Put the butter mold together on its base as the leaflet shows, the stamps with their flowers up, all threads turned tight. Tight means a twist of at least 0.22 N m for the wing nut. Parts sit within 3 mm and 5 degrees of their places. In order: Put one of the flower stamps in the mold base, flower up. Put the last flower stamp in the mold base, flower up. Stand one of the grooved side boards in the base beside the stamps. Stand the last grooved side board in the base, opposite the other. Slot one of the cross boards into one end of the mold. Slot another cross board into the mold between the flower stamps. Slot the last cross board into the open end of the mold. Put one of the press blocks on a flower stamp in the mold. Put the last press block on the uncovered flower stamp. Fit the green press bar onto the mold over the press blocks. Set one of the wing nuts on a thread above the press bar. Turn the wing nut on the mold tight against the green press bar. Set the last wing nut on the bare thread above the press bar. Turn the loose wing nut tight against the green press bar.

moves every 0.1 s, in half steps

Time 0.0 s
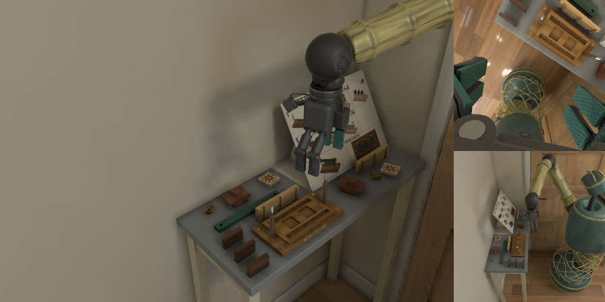C532 R546618430500600500559500581112e657544474

hold
R500496500
R500486500e500486500
R500472500e500472500
R500462497e500462500
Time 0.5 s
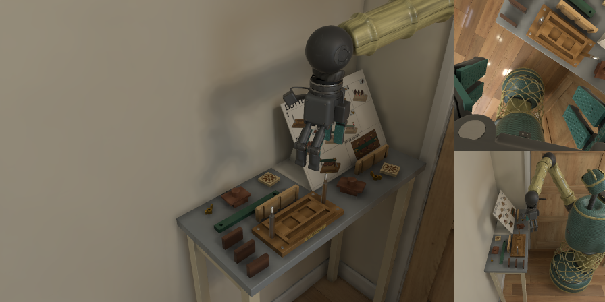C532 R546614430500600500559500581112e657541474

R500454497e501458499
R500450500e501456499
R500452500e501458499
R500460500e500460500
R500462500e500460500
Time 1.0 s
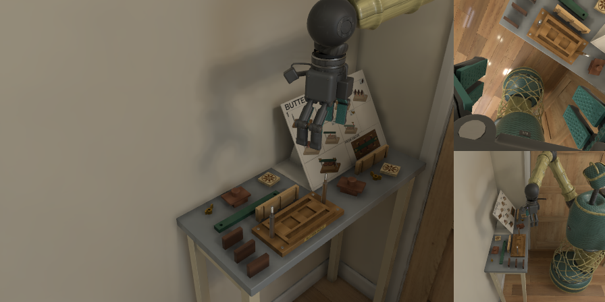C532 R546601430500600500559500581112e657530474

R500462500e500460500
R501460499e500460500
R501460499e500460500
R500458500e500460500
R499460499e499460501
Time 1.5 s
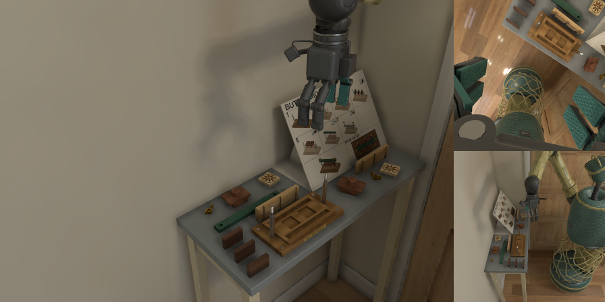C532 R546590430500600500559500581112e657518474

R499460499e500458500
R500460500e500458500
R500462500e499460501
R500474500e497464503
R500486500e499478501
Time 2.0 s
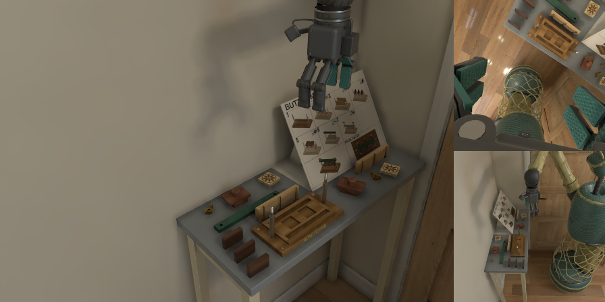C532 R546581430500600500559500581112e657507474

hold
hold
hold
hold
R500498500500500500460
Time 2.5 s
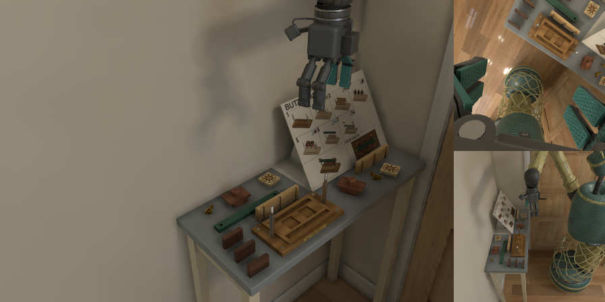C532 R546581430500600500559500581112e657507474

R497492508500500500460
R494488523500502500460
R489500551500502500463
R483520579500504500500e497520537
R479542598500506500500e493530547
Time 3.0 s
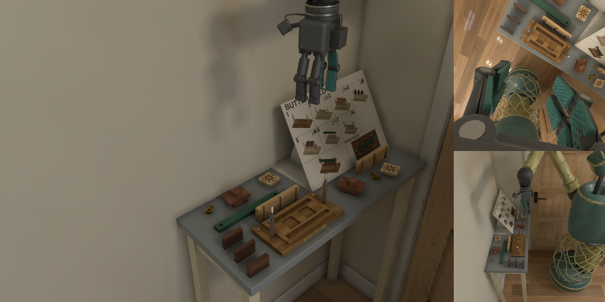C532 R543582444500600499561501579064e657509479

R476556603e490534547
R477564602500504500500e487534547
R477568599503506500500e486536545
R477574596503506500500
R479578595501504501500
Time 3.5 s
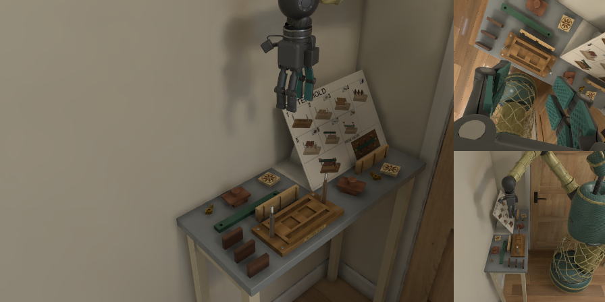C532 R537599469500600500565500576064e653519492

R480582590501504501500
R482584586501504501500e479546541
R480586582501504501500e477550542
R480592582501504501500e475548537
R482594575501504501500e473548532
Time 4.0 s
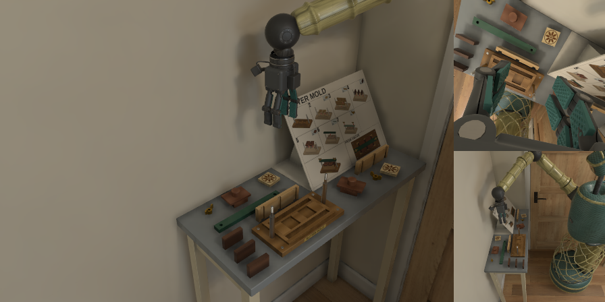C532 R531626495500600499568500574064e647532503

R484598572501504501500e473552532
R484602566501504501500e472554531
R486606562e469556528
R487610552501502501500e469558525
R489612545e467560524
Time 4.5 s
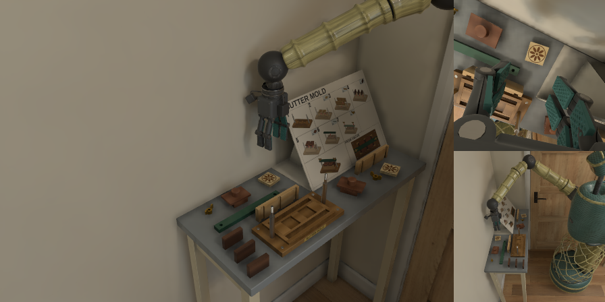C532 R527655512500600500570500572064e639548511

R490612535501502501500e467560521
R493608527e467556516
R496594516e472548511
R497572506e479536507
R500548500e484524504
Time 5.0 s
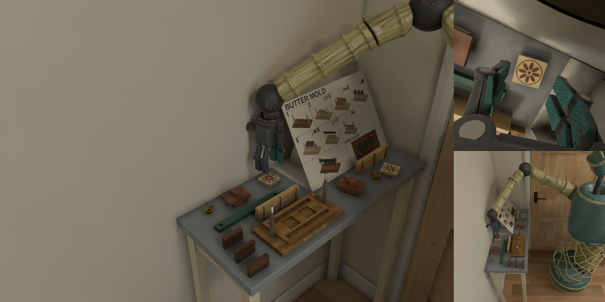C532 R526680518500600500570500571064e631562515

R500528500e492514503
R500512500
hold
hold
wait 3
R500498497
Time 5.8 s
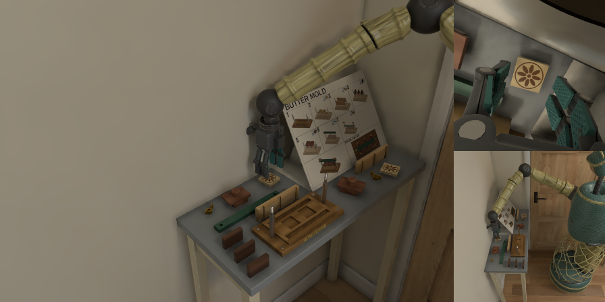C532 R526683518499600500570500571064e630564516

hold
hold
hold
hold
Re487484482
Re473466462
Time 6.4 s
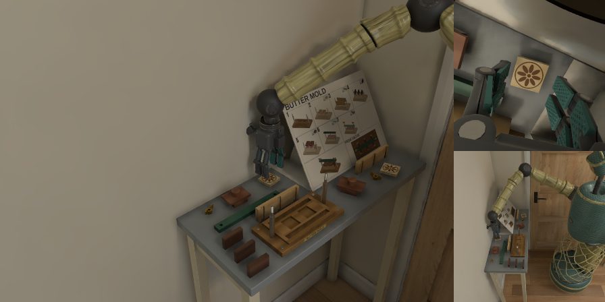C532 R526683518499600500570500571064e629562514

Re470458453
Re469462452
Re469466452
Re469470452
R500498500e475478460
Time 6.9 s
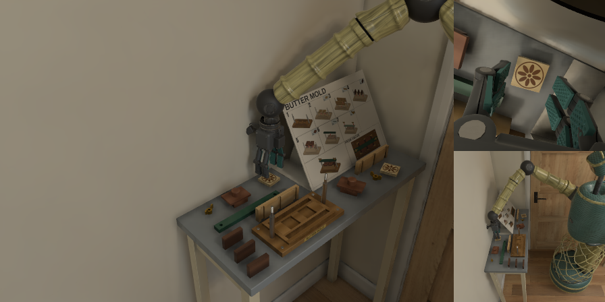C532 R526683518499600500570501571064e621552501

Re487488479
hold
hold
hold
hold
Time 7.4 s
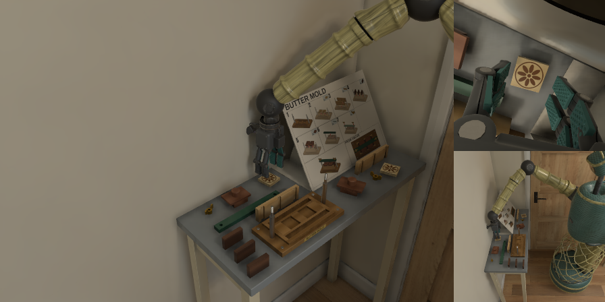C532 R526682518499600500570500571064e619551499

R499506499
R499516501501502499500
R497530503
R497538500
R500536500
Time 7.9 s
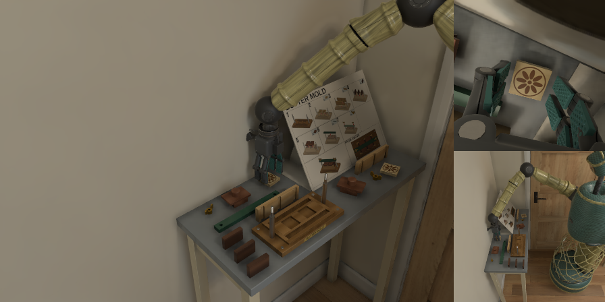C532 R525689518500600501571500570064e616554499

R500528500
R500518500
R500510500500500500480
hold
hold
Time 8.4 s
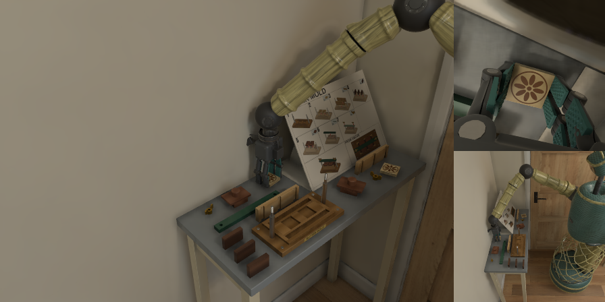C532 R526693518500600501571500570053e615557499

hold
R499498499
R500486497
R501472496500504500500
R509454483500516500500e514464489
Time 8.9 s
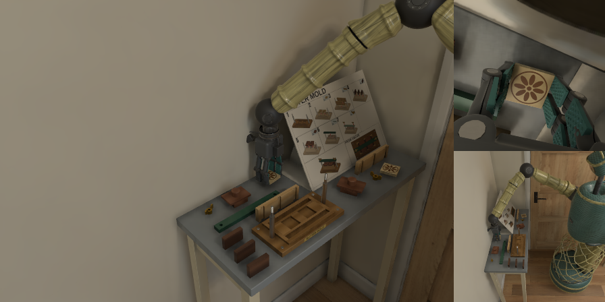C532 R526689517500600501573500568053e616555498

R516444467500530500500
R521444453500546500500
R527454442499558499500
R530464439499562499500
R531472438500564500500
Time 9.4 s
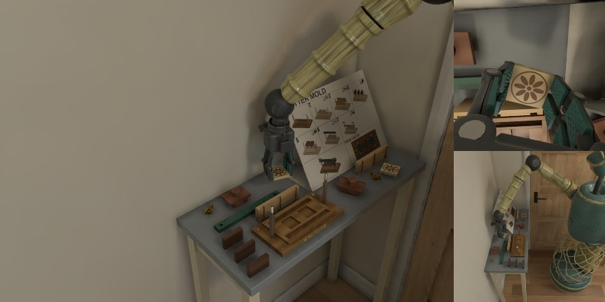C532 R533677503500600500597500525053e618538485

R533478436500564500500e497448426
R531482435500564500500e496454425
R531488435500566500500e492458421
R531492435499566499500
R531498435499564499500
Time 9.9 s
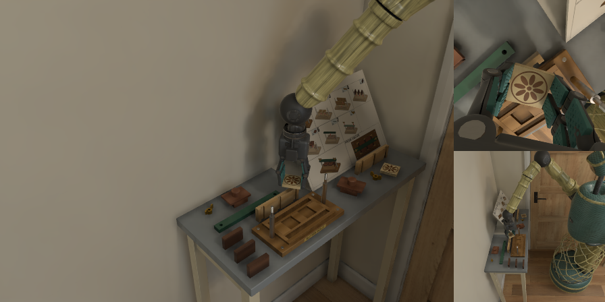C532 R541673487500600500595500470053e616525463

R531506435500564500500
R530514439500562500500
R527524445500556500500
R520534458500542500500
R513542473500526500500
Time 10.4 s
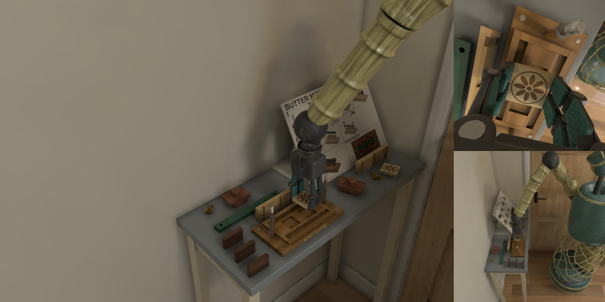C532 R548678472500600501566501425053e610522443

R507538487500512500500
R503526497500504500500
R500510500
R500502500
hold
hold
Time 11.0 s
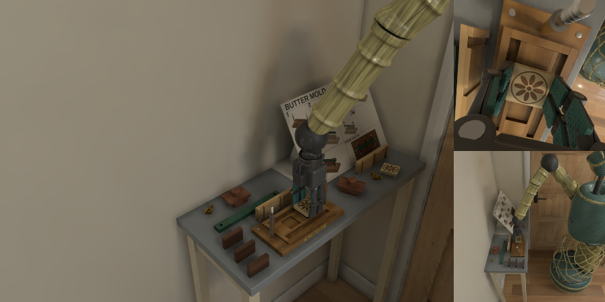C532 R549684470500600501562500421053e607525442

R501502501499500501500e504500516
R503506503497498503500e506502525
R503508503e504504524
R501510501e501506516
R501508499e497506506
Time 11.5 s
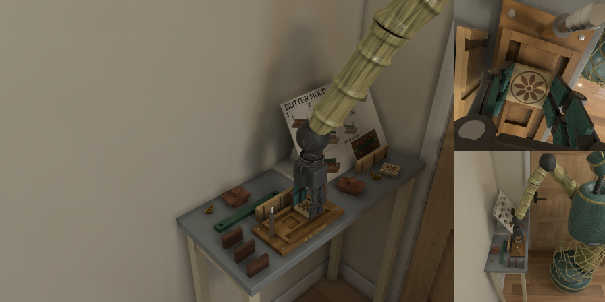C532 R550686471499600499562500422053e608526447

R501508499e496506501
R500508500e494506503
R500510500e494506503
R500508500e494506503
Re496504501
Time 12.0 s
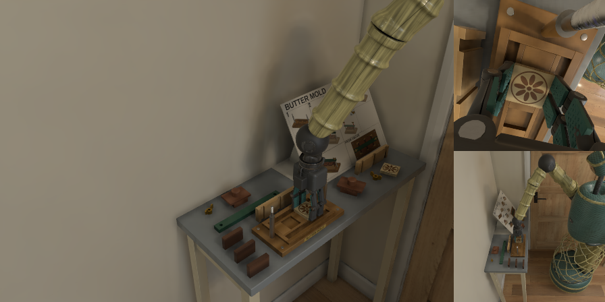C532 R550688471500600499562500422053e606527447

R500500500500500500500
hold
hold
hold
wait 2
R500500500499500501510
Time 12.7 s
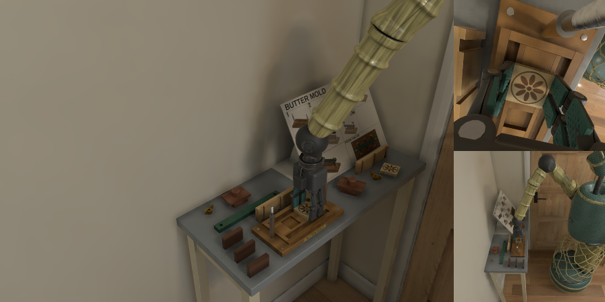C532 R550688471500600499562500422053e606527447

hold
hold
R501500499
hold
R500490500
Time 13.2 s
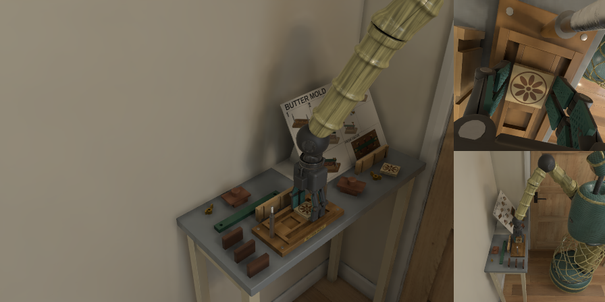C532 R550688471499600499562500422063e607527448

R500478500
R513462507500500500497
R530446518
R554448537
R578462552
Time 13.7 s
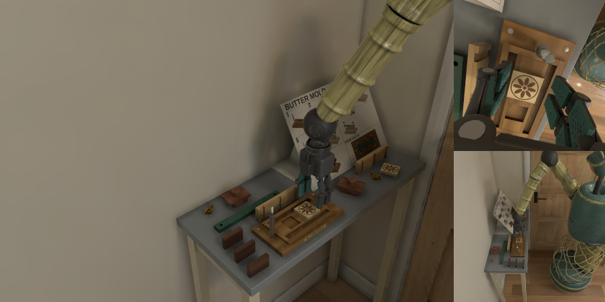C532 R556678475499600499562500422060e616519448

R592478561501498499500e565468545
R595486564501496499500e564474550
R595490564501494499500
R596494562500490497500
R595498561500486497500
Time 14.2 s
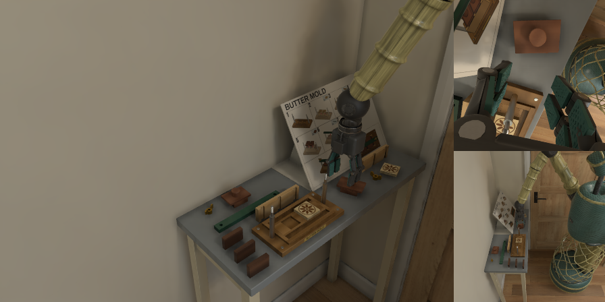C532 R582674492499600499566500425060e634512462

R595502564501484499500
R595506564501482499500e564494558
R593508562501482499500
R593512562501484499500
R592516561501484499500
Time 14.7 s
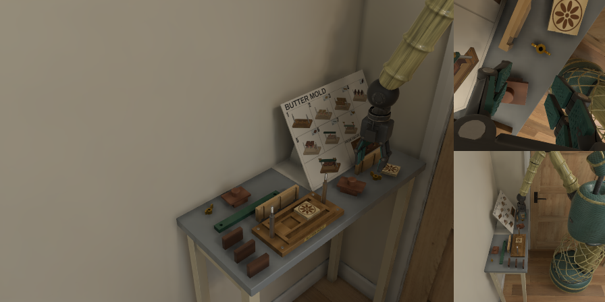C532 R608675510499600499577500437060e652510478

R588520559501484499500
R582524557501488499500
R568530545501492499500e534518545
R549532533501494499500e516522538
R528530520e497520525
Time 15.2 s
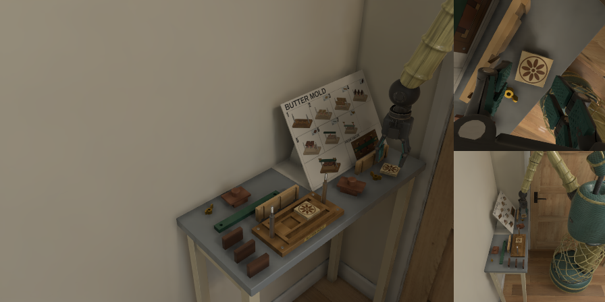C532 R628683523499600499584500445060e664515491

R513524507e487516516
R503512500501500499500e487508504
R500504500e492502500
Re496500499
hold
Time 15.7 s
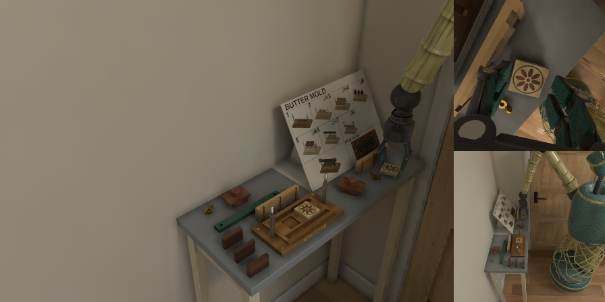C532 R630686524500600500584500445060e662517494

hold
R499504499
R499514499501500499500
R497522500
R497528500
